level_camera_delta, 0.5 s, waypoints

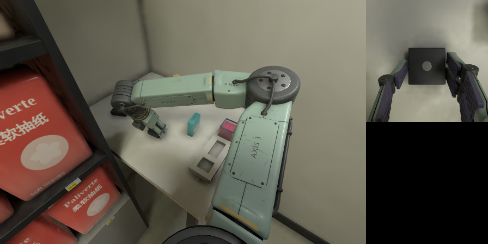R -112 501 470, 20 91 35, 87 0 -49, 60. Base. Head 18 45. Camera 531, 0 70 71, 100 0 0

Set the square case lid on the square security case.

R504484497500500500491 E500500
